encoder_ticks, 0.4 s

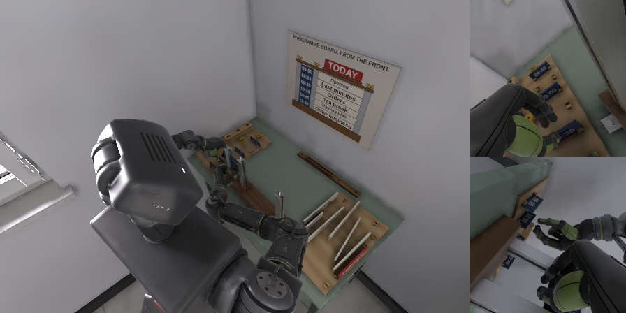R joints 48 -8 -102 85 -35 -70 11, 432 213 118, 97 -13 -19, 14 99 0, 0, tips 15 37 125, 16 56 126, 6 44 74, -10 40 66, -22 39 60. L joints 21 66 -38 101 52 -40 19, 488 357 65, 8 -2 -100, -97 23 -9, 13, tips 15 -33 124, 24 -61 125, 6 -61 126, -10 -40 66, -21 -39 59. Torso joints 426. Base. Camera -25 -291 939, 46 50 -73, 63 -76 -12
2589,1954,886,3011,1650,1253,2178,0,15,37,125,16,56,126,6,44,74,-10,40,66,-22,39,60,2290,2800,1611,3200,2639,1596,2263,13,15,-33,124,24,-61,125,6,-61,126,-10,-40,66,-21,-39,59,426,0,0,2048

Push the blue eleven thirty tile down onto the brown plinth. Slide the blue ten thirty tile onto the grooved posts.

2589,1954,886,3011,1650,1253,2178,1,15,38,124,16,56,126,7,44,75,-10,39,66,-21,39,60,2281,2786,1606,3181,2627,1613,2259,13,15,-33,124,24,-61,125,6,-61,126,-10,-40,66,-21,-39,59,426,0,0,2048
